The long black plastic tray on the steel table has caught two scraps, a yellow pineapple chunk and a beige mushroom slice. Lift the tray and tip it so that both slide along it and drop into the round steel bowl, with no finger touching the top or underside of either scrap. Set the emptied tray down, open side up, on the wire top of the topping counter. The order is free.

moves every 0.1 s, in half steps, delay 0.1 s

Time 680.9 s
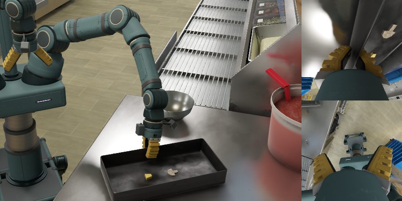C529 R409635537500600500410500457087e334569572 L507713533492595470535475410002e480618610

hold
hold
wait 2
L500494500
L500484500
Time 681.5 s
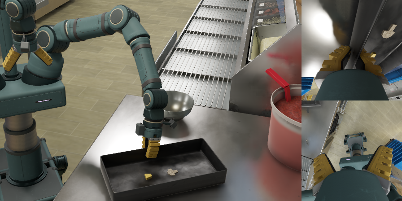C529 R409635537500600500410500457087e334569572 L507712533492595470535475410002e480618610

L500462502
L501438506502500498500
L504416511503498495500
L510400518505496493500
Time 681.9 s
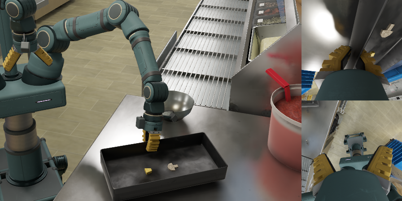C529 R409635537500600500410500457087e334569572 L508701534494596472536476410002e478611613

L512396528509496492500
L513398534510494490500
L514400540512494487500
L518402547513494485500
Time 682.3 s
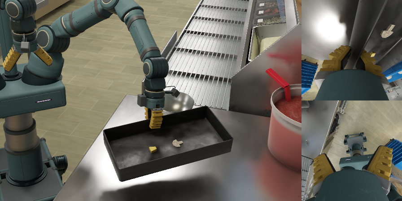C529 R409635537500600500410500457087e334569572 L510681541501598479538480410002e471598618

L517404554515494485500
L517410562517492484500
L515414566519492484500
L514422571519494484500
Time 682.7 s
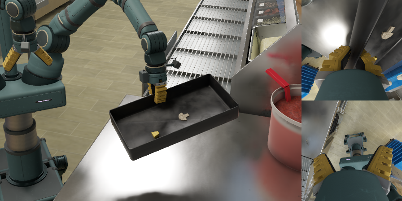C529 R409635537500600500410500457087e334569572 L513662553512599492541487410002e463587624

L513424577521494482500
L512432581521496484500
L511434585523496483500
L509442588525496483500
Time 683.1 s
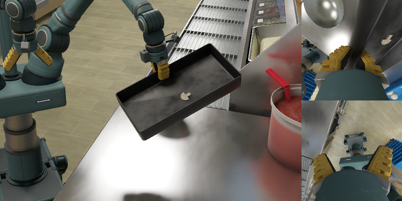C529 R409635537500600500410500457087e334569572 L516648570524597508543497410002e456579632

L508446588527496480500
L506452591527498480500
L506458593527498480500
L509464594527498480500
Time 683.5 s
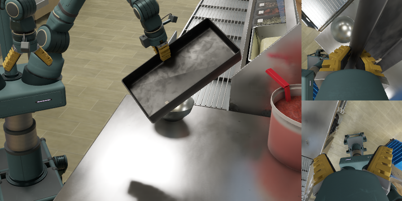C529 R409635537500600500410500457087e334569572 L517638588536589527545508411002e449574640

L509470586526500478500
L510476580526502476500
L507482564522502479500
L505488544516502487500
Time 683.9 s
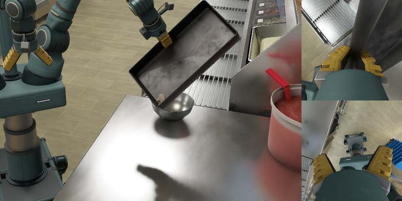C529 R409635537500600500410500457087e334569572 L519633605549577542546518413002e444571647

L504494522509502492500
L502498508
L500500502
hold
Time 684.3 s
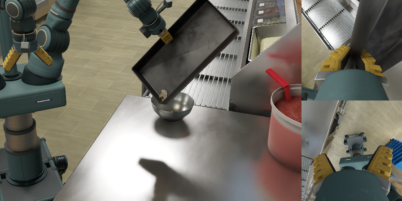C529 R409635537500600500410500457087e334569572 L520632608551573544546520414002e443570648

hold
L502498508503500493500
L504496520508502490500
L506496538515502483500
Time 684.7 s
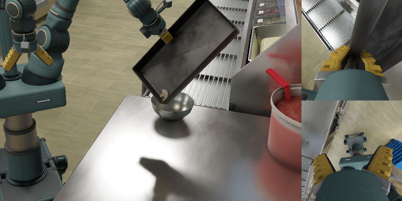C529 R409635537500600500410500457087e334569572 L520632610554570546546521414002e442570648

L506498550520504478500
L507502554525504474500
L506506550528502476500
L503510544528500476500
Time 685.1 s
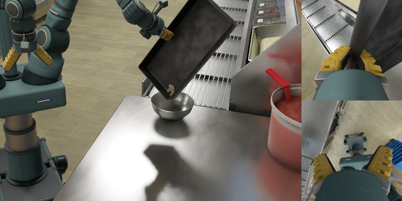C529 R409635537500600500410500457087e334569572 L522633620565552555548528417002e441570651

L500512539527498474500
L495514534527494474500
L491514526528492476500
L486514521528490476500
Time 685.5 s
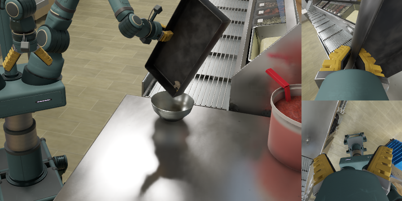C529 R409635537500600500410500457087e334569572 L521636628571524567557536426002e444571648

L484514513525490474500
L481514506524488475500
L479514498522488475500
L475514487522488475500
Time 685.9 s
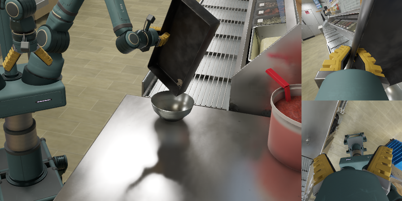C529 R409635537500600500410500457087e334569572 L517639629568502574568537436002e451575640

L471512477522488475500
L468512474520488476500
L467516476517488474500e520530429
L465518476517490474500e499526402
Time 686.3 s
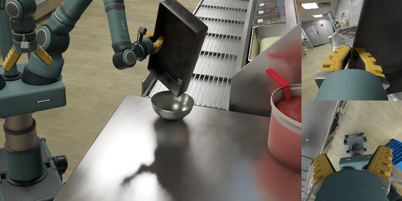C529 R409635537500600500410500457087e334569572 L510642624559477577580531449002e458582628

L462516475519492472500e478526382
L462516475517494472500e468532382
L461518477514496471500e465538389
L464518481515500473500e468542402
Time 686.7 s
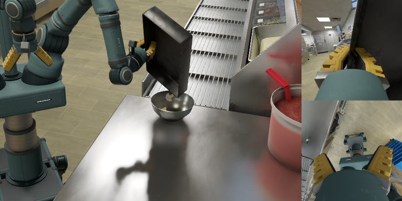C529 R409635537500600500410500457087e334569572 L503646619551459575586523454002e452588604

L468516484512500477500e474540422
L476514491509500484500e481532445
L485508495504500489500e489520467
L494504499
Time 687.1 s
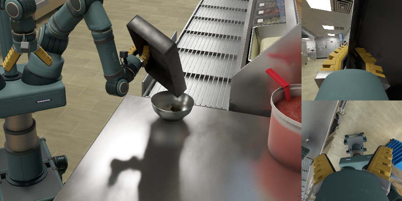C529 R409635537500600500410500457087e334570572 L498648617546447571588515455002e448595592

hold
L500500500
hold
L500498500
L501488504494502499500e484488503
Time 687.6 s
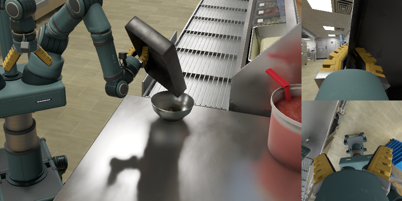C529 R409635537500600500410500457087e334569572 L498649616546447572588515455002e448595591

L502476508488502502500e474472511
L501462516478500504500e481448547
L505456524471500506500e489434578
L509464533463500507500
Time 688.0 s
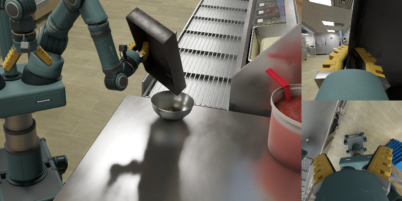C529 R409635537500600500410500457087e334569572 L498641620548462579587511452002e444585600

L511476536463502507500
L511486536463502507500
L512494538463500507500
L513498542461500508500
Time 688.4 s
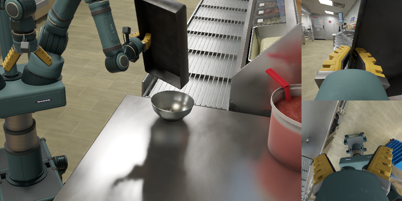C529 R409635537500600500410500457087e334570572 L501639627550484585586505450002e443576617

L515500544461500508500
L515500542463502507500
L515500544463502507500
L515502546462500506500
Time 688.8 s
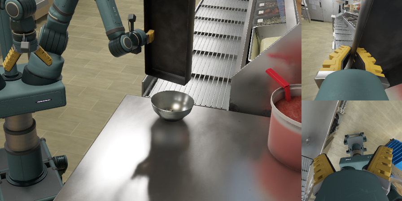C529 R409635537500600500410500457087e334570572 L504639636551512585586497449002e441570637

L518504547462500506500
L518508549463502507500
L518510549463502507500
L518516551463500507500
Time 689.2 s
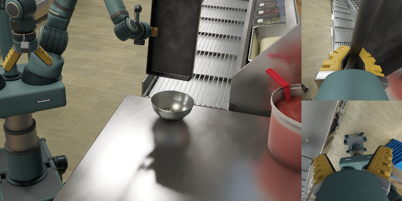C529 R409635537500600500410500457087e334570572 L507641646550537578586489451002e439569656

L520520551463500507500
L520524551465502507500
L523526553463502507500
L523530555462500506500
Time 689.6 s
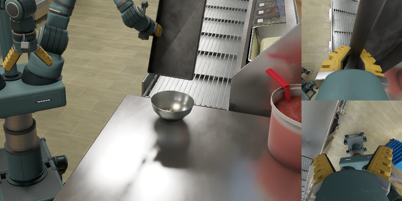C529 R409635537500600500410500457087e334570572 L512646657547560565587482454002e435571672

L523536555462500506500
L523542555465502507500
L524544556463502507500
L524548560463500507500e500518541
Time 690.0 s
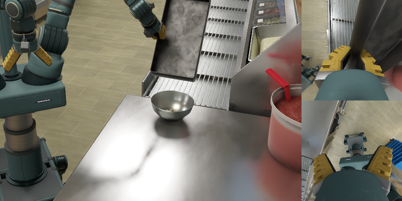C529 R409635537500600500410500457087e334570572 L517655669542578546588476459002e432573681

L526550560463500507500e508522541
L528556560463500507500e514532550
L528558560464500505500e517552574
L529562564464500505500
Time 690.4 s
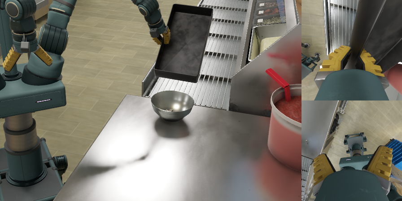C529 R409635537500600500410500457087e334569572 L523666681536590523590473466002e435581693

L531564565464500505500
L532568567465500507500
L533572565467500507500
L534574567469500506500
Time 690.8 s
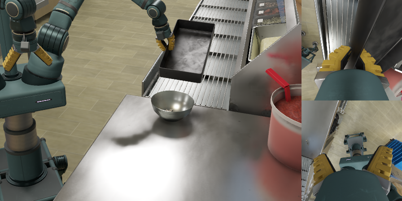C529 R409635537500600500410500457087e334569572 L529681695530595499592471473002e439601713

L534576567470500504500
L534576567472500504500
L533576563476500503500
L529574553484500501500
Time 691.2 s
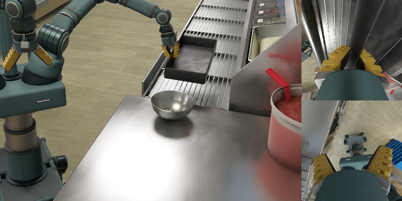C529 R409635537500600500410500457087e334569572 L536697708526594479593470479002e443626724

L522570540492500500500
L513560524
L507552513
L503544504
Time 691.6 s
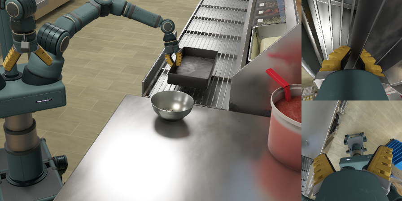C529 R409635537500600500410500457087e334569572 L540711714525594476593470480002e447639725

L500536502
L500526500
L500516500
L500506498496500501500
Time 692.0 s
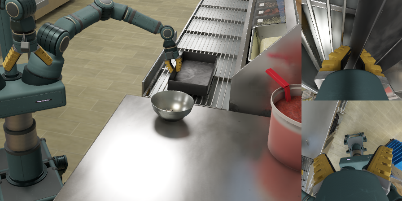C529 R409635537500600500410500457087e334569572 L540716714526594477593469479003e448642726

hold
hold
L500504500498500502540
L498504500498500502540
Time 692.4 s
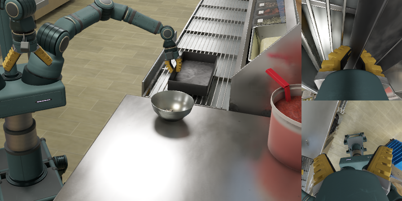C529 R409635537500600500410500457087e334569572 L540717714525594477593470479003e448642725

L500502500498500500540
L498500500498498500540
L498490500498498500529
L496476501
